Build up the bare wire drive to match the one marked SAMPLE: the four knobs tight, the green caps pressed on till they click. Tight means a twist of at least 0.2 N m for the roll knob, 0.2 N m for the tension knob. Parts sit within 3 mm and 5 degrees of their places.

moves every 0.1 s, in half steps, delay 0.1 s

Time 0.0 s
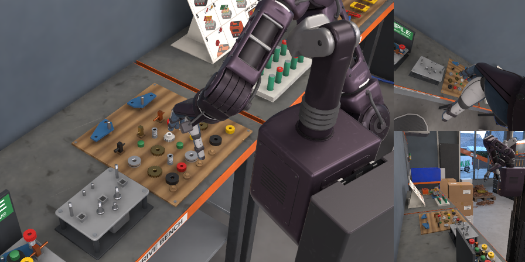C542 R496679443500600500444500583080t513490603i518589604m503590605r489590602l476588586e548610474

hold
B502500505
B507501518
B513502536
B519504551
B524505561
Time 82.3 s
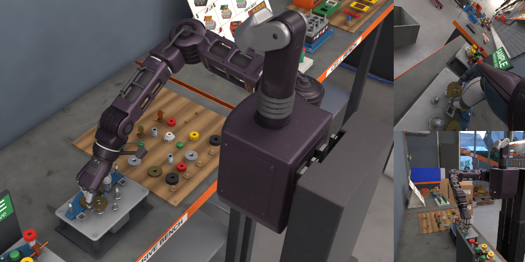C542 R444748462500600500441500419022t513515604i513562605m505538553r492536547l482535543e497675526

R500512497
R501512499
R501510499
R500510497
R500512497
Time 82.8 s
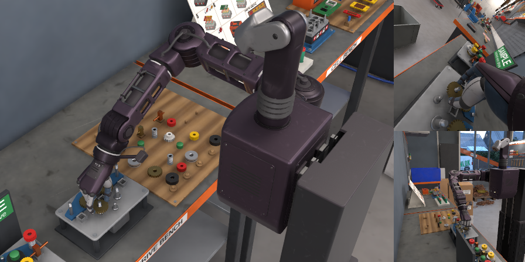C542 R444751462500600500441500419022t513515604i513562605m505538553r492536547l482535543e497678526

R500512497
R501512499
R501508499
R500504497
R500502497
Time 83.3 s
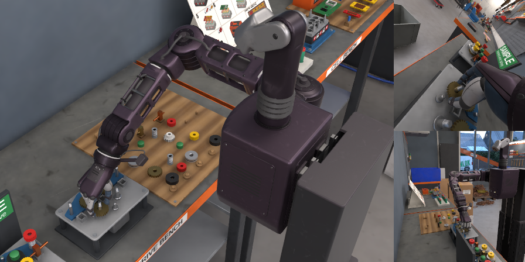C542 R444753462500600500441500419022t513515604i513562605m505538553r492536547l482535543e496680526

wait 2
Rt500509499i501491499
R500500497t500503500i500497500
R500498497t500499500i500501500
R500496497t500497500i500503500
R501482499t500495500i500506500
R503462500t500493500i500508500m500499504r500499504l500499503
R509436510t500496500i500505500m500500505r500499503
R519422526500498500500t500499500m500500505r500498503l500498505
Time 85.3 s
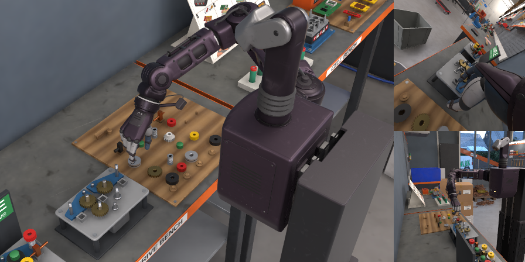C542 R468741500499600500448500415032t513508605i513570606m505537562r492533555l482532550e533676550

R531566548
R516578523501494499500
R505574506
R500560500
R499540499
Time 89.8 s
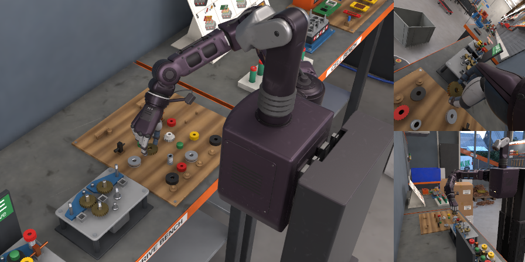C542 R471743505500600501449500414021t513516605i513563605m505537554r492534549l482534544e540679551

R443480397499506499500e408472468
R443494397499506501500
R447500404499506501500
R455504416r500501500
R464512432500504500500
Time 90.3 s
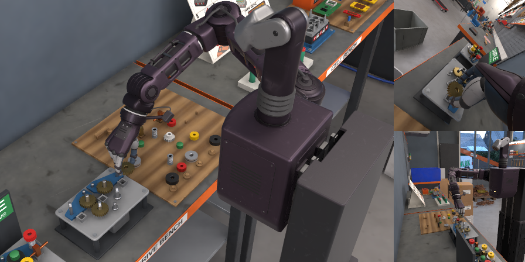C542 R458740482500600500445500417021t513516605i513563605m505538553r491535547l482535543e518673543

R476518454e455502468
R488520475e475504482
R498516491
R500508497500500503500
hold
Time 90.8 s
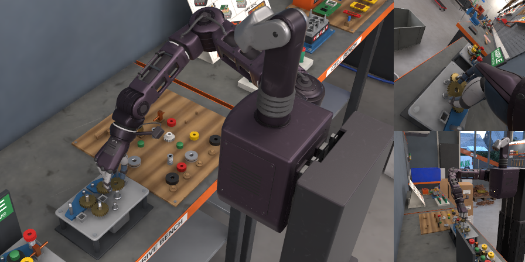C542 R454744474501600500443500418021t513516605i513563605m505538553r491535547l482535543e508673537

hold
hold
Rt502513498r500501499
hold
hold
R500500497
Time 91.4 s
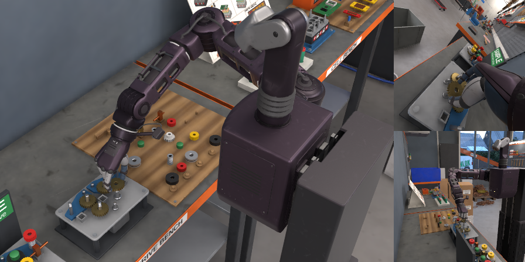C542 R454744474500600500443500418021t513516605i513563605m505538553r492536547l482535543e509673537

R500506497
R500510497
R502512496
R502512496
R500512497
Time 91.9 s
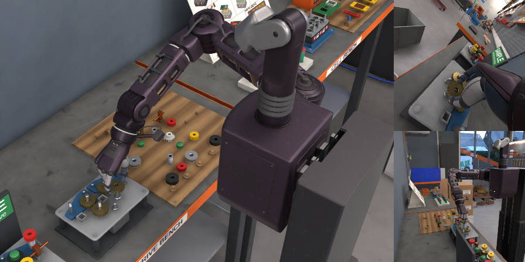C542 R454746474500600500443500418021t514516605i513563605m505538553r492536547l482535542e508675537

R500512497
R500512497
R500512497
R501512499
R501512499
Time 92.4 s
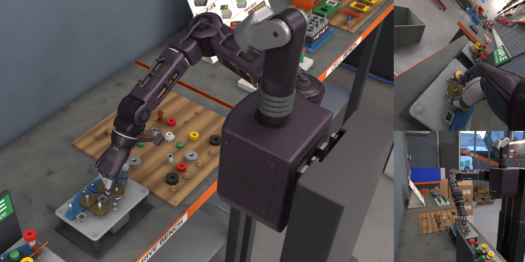C542 R454749474500600500443500418021t514516605i513563605m505538553r492536547l482535542e508677537

R500510497
R500510497
R500512497
R500512497
R500512497
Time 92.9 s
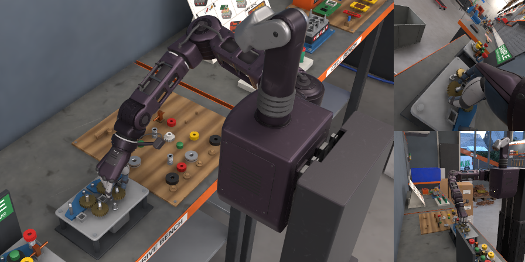C542 R454752474500600500443500418021t514516605i513563605m505538553r492536547l482535542e508679536

R500508497
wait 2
Rt500509499i500491499
R500500497t500503500i500497500
R500498497t500499500i500501500
R500494497t500497500i500503500
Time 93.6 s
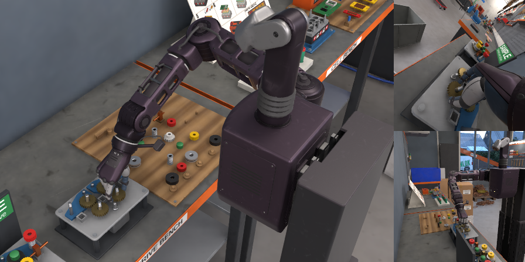C542 R454753474500600500443500418022t513516605i512564606m505538553r492536547l482535542e507680536

R500480497t500496500i500504500
R501460501
R508436514500502500500t500497500i500501500m500499503r500500501l500499501e522452515
R514424533500504500500m500499506r500498505l500498504
R527444562500506500500m500499506r500499504l500499503
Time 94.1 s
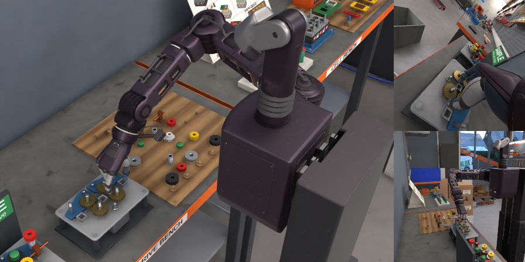C542 R454744476499600500443500418028t513511605i512568606m505537555r492536547l482535543e509675538

R536476586500508500500m500500505r500499506l500500504
R543502602500510500500t499500500m500500504l501499503
R544512606501510499500r500499504l501499503e593514542
R543514605500510497500r500500502l501499502e586512532
R541512604501510499500r500500501
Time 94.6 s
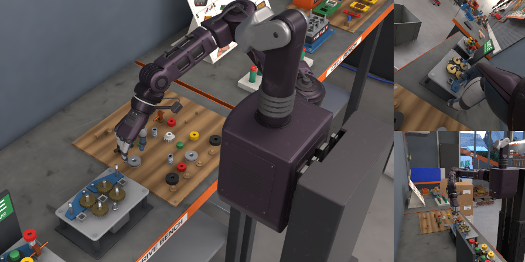C542 R464741499499600500437500423029t513511605i512567605m505537562r492534555l482533549e529673548

R541512601500510500500l500500501
R543512602501510499500
R543514602501510499500
R541512604501510499500e562512505
R541516604501510499500e554510502
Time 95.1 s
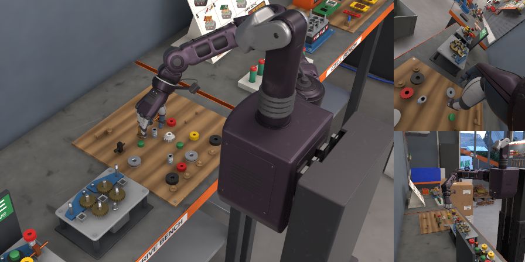C542 R474744525500600500430500428029t512511605i512567605m505537562r492534555l482533550e549678552

R540520599500510500500e544512500
R533538583500510500500
R526552563501510499500
R515560537
R506556516
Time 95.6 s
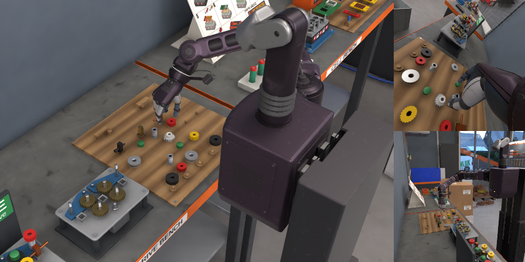C542 R483753546500600500425500434029t512511605i512567605m505537562r492534555l482533550e558683553

R501542501
R500526497501502501500
R500510497
hold
hold
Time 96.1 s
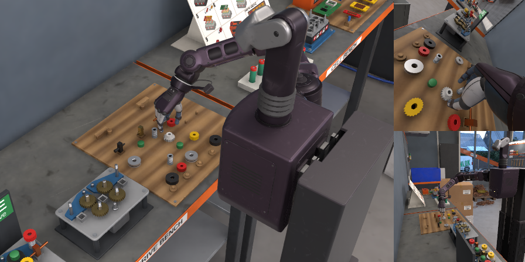C542 R483761547500600500424500435029t512511605i512567605m505537562r492534555l482533550e557687552

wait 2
R500510497t500505500i500495500
R500522494
R500532494t500505500i500495500
R500532494t500505500i500496500
R500526497t501509498i501490498
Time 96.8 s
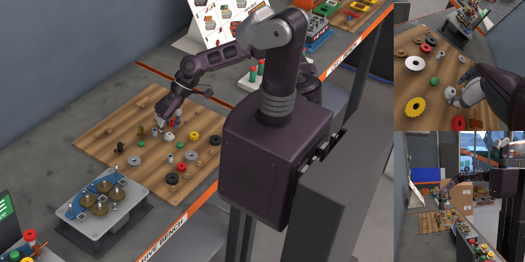C542 R483765547500600500424500435021t512516605i512562606m505537562r492534555l482533550e556689552

R500518497t500503500i500498500
hold
hold
Rt500499500
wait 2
Rt500506500i500494500
hold
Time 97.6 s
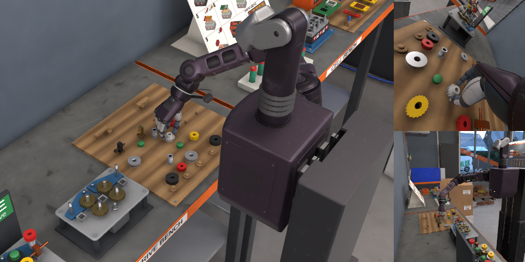C542 R483768546500600500424500435016t513519605i513559606m505537562r492534555l482533550e555692551

Rt500506500i500494500
Rt500505500i501494500
Rt500505500i501494500
Rt500503499i500496499
Rt501508497i501492497m500500499r500500499l500500499
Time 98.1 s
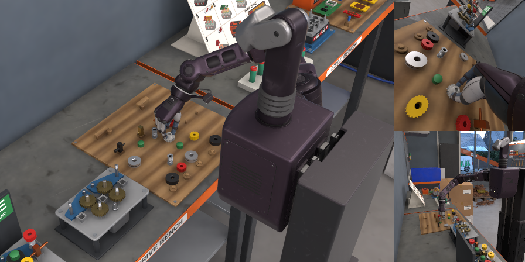C542 R483768546500600500424500435007t513525605i513553606m505537562r492534555l482533550e555692552

Rt501512495i502488495m500500497r500500497l501500498
R500490497t501513496i502488496
R500470497t501513496i502488496m500500497l501500498e501478504
R498442489m500500497r500500498l500500498e508464506
R491414476500498500500r500500498l500500498
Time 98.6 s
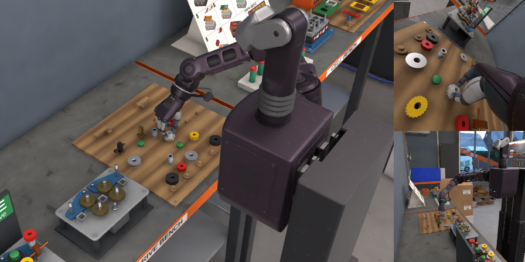C542 R483766546500600500424500435005t513526604i513552605m505537559r492534553l483533548e556690552

R482410448
R472426420499496499500m500500497r500500498l500500498
R464450400499494499500
R459460391500492500500e455470501
R459464388500494500500m500501498r500501498l500501499e446466498
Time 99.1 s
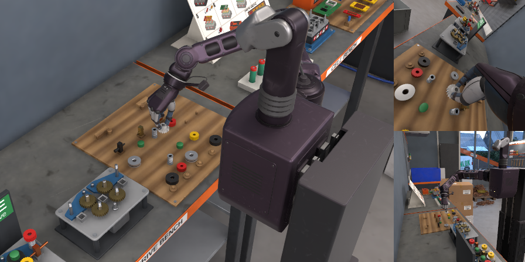C542 R478749533500600500426500433005t513526604i513552605m506537555r492534550l482533545e555681553

R462466388500494500500e437466493
R461468387499494501500e431468490
R459470388499494501500e421468483
R459472385497494500500
R459482385499494499500r499501499l500501499
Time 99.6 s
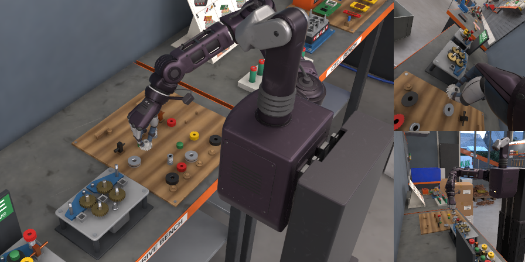C542 R468740506500600500429500429006t513526604i513552605m506538553r492535548l482534544e538672551

R459486382500494500500
R459494385
R462500388499496501500
R463504392499496501500e413502444
R470516411500496500500
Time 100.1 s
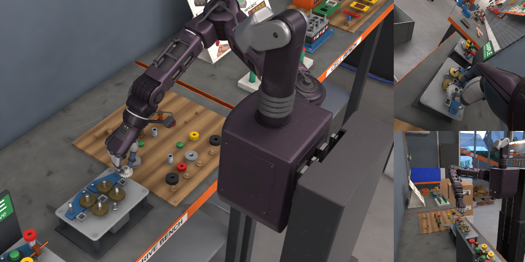C542 R458738478500600500433500426006t513526604i513552605m506538553r491536547l482535543e515668541

R478532438
R490540466
R498532486
R500520497
hold
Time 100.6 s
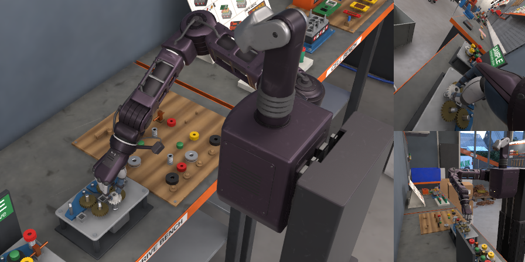C542 R453745465501600500434501425006t513526604i513552605m506538553r491536547l482535543e503674532

hold
hold
hold
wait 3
R500502497
R500506497
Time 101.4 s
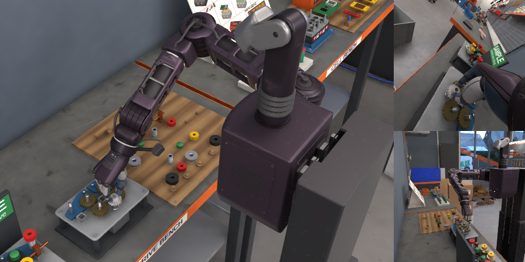C542 R453746465500600500434500425006t513526604i513552605m506538553r491536547l482535543e503675533

R500510497t503513496
R500512497
R500514497
R500514497t501512497
R500512497
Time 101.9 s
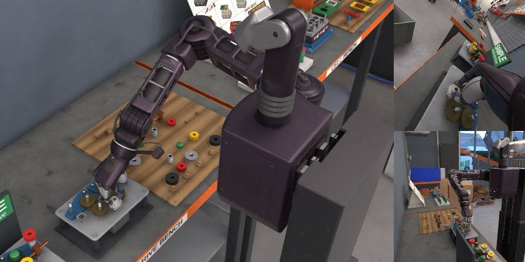C542 R453749465500600500434500425006t514526604i513552605m506538553r491536547l482535543e503677532

R500510497
R500510497
R501510499
R501508499
hold
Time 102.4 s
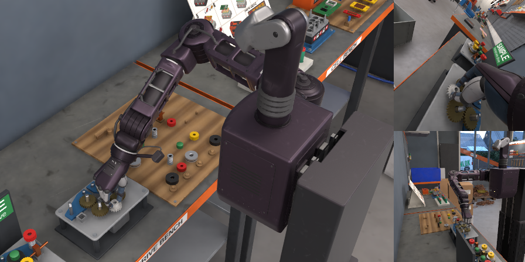C542 R453751465500600500434500425006t514526605i513552605m506538553r491536547l482535543e503679532

R500500497
hold
hold
hold
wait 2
R500498497t500511497i502489497
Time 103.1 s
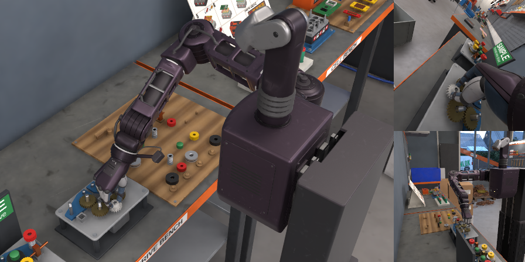C542 R453751465500600500434500425006t514526605i513552605m506538553r491536547l482535543e503679532

Rt500505499i501495499
R500496497t500499500i500501500
R500494497t500497500i499502500
R501478499t500496500i499504500
R504462502t500492500i500508500m500500502r500499502l500499502
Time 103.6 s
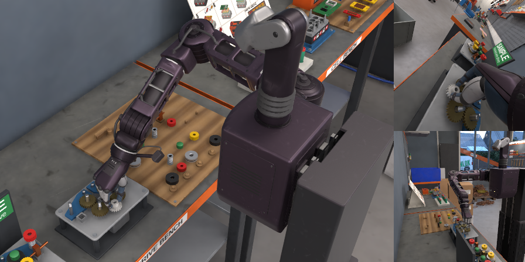C542 R453751465500600500434500425008t514524605i513553606m506538553r491536547l482535543e503679532

R518444519500502500500t500494500m500499505r500499503l500499504
R534438540i500504500m500500505
R553458563500504500500t499499500m500500505r500499505
R566486578500506500500m500500504e590480556
R573506585500508500500m500499504r500500504l501500501e600494555
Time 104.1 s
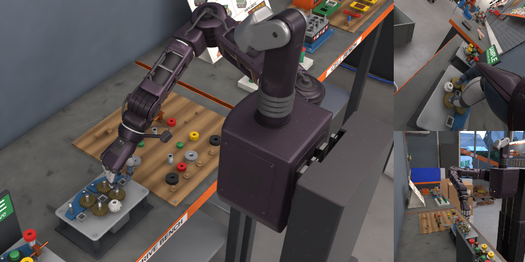C542 R459739472500600500433500426019t513518605i513561606m506537558r491534551l481534547e512670539

R573510588500508500500r500500502e604494548
R572512586501508499500l500500501e610498543
R572512584500508497500l500500501
R572512584500508497500l500500501e625516529
R572510586501506499500e629524519
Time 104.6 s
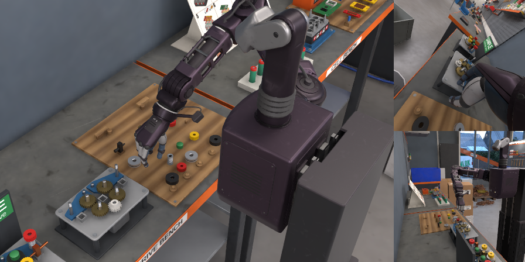C542 R477741494500600500428500431018t513517605i513561606m506536562r491534555l482534548e538669550

R572512586501506499500l500500501e631528509
R572510586501508499500e628530497
R572510586501508499500
R572512586501508499500
R570510585501506499500
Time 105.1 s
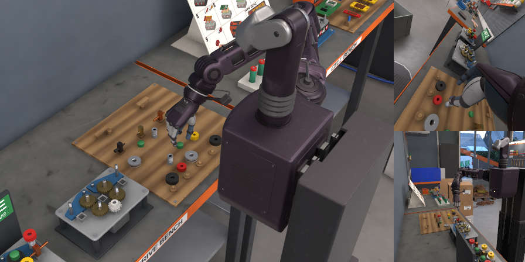C542 R495744516500600500423500436018t513517605i513561606m506536562r491534555l481534549e569676551

R570512588501508499500
R569514586500508500500
R568520582500508500500
R557538567501506499500
R540558550501506499500
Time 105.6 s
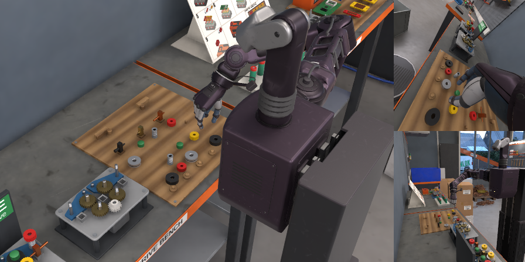C542 R512747537499600499419499441018t513517605i513561606m506536562r491534555l481534549e590680544

R521566529
R508558512501502499500
R501542501
R499526499
R497512497
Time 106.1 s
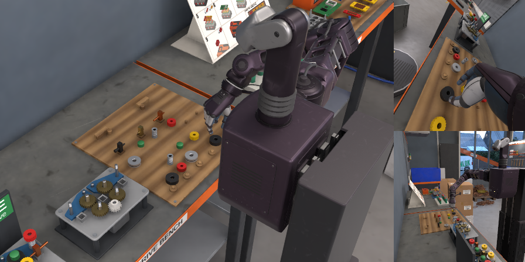C542 R518761544500600500418500443018t513517605i513561606m506536562r491534555l481534549e590682545

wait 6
R499500499
hold
hold
hold
R497510497t500493500i500508500
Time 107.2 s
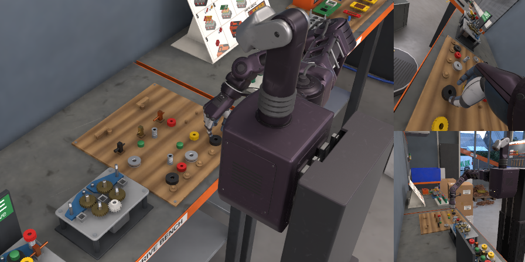C542 R518763544500600500418500443018t513517605i513561606m506536562r491534555l481534549e589682545

R497522497
R497530497
R497530497
R497524497
R500518497
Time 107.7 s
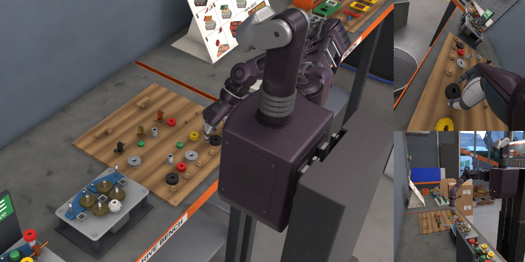C542 R517768544500600500418500443029t512511605i513569606m506536562r491534555l481534549e586684546

hold
hold
hold
Rt500507500i500496500l501499501
hold
Rt500507500i500496500
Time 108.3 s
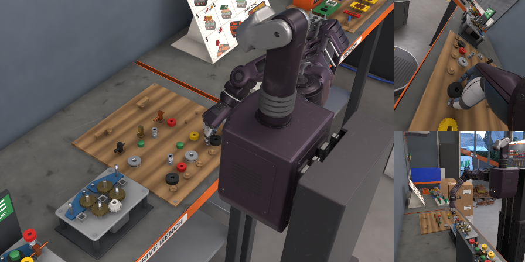C542 R518770544500600500418500443025t513514605i513567606m506536562r491534555l482533550e585684547

Rt500506500i500494500
Rt500500499i500493500
Rt500503499i500496499
Rt501508498i501493498m500500499r500500499l500500499
Rt501514497i501490497m500500497r500500497l500500498
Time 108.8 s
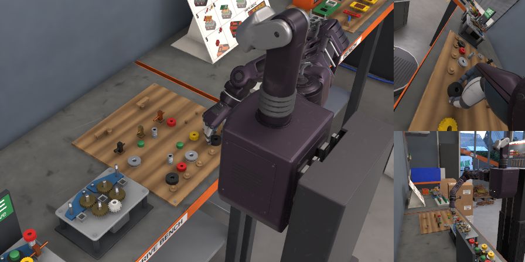C542 R518770544500600500418500443020t512516605i513562606m506536562r491534555l482533550e585684547

R499496499t501515497i501488498l501500498
R499480499t501513497m500500497l501501498
R497458497m500500497r500500498l501501498
R488430487r500500498
R473410473m500500497r500500498l500500498
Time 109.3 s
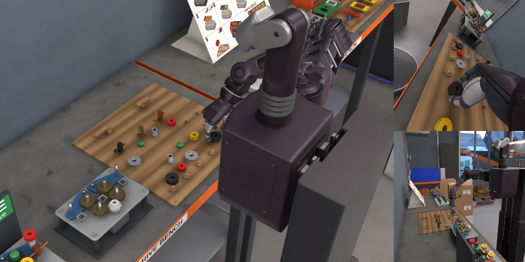C542 R517765544500600500418500443018t513519604i512563606m506537558r492534552l482534547e586683546

R450422451
R429446432i502487497m500500497r500500498l500500498
R415464420e435486527
R413470420e421484529
R414472419499502501500t500512498m500501499r500501499l500501499e411482528
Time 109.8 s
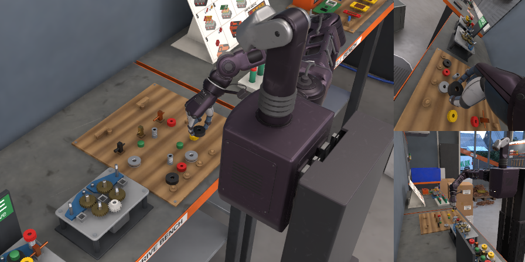C542 R503750530500600500418501443018t513519604i513562605m506537554r492533549l482534544e583680548

R416474417e406482522
R416474417
R416474417
R416474417t501513497i501489498r500501499l500501499
R414474416
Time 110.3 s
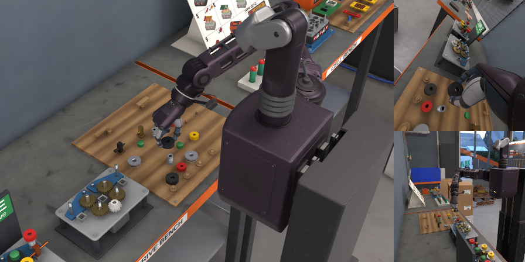C542 R482744511500600500417500444019t512518605i513562605m506538553r492534548l482535544e558676553

R416478417500502500500
R414482416e384494474
R416488417e387496466
R414492416e390500457
R414496416499502501500
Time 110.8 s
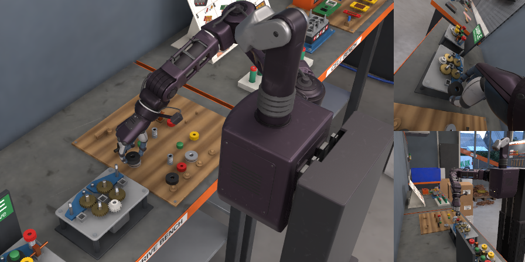C542 R460740491501600500417501444019t512519604i513562605m506538553r492535547l481535543e529674548

R414498419
R420498422
R426500429
R441510442
R456522459e456516459
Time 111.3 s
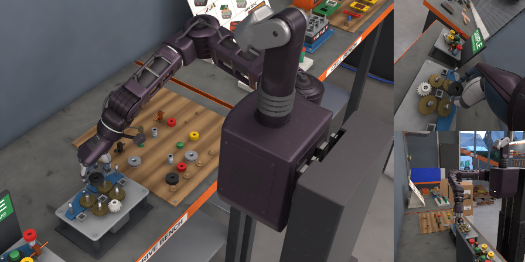C542 R441740472501600500417501445019t512519604i513562605m506538553r492535547l482535543e505677534

R475526476
R491520490
R499510499
R501504499
hold
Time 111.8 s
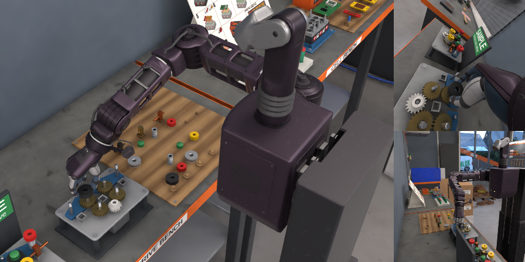C542 R436744468500600500417500445019t512519604i513562605m506538553r492535547l482535543e499680528

hold
hold
Rt502512498i501488498r500501499
hold
hold
hold
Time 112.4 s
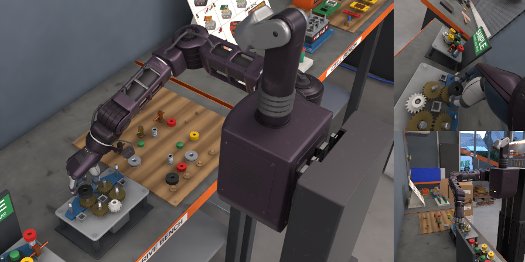C542 R436744468500600500417500445019t513519605i513563605m506538553r492536547l481535543e499681528

hold
R501498499
hold
hold
R503500497
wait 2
R500500497
R503506497
R503510497
R504512499
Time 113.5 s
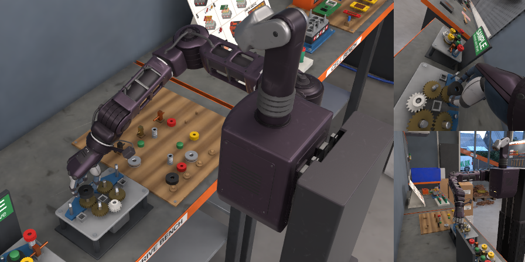C542 R436745468500600500417500445019t513519605i513563605m506538553r492536547l481535543e499681529

R503510497
R503512497
R503512497
R501512499
R500512497
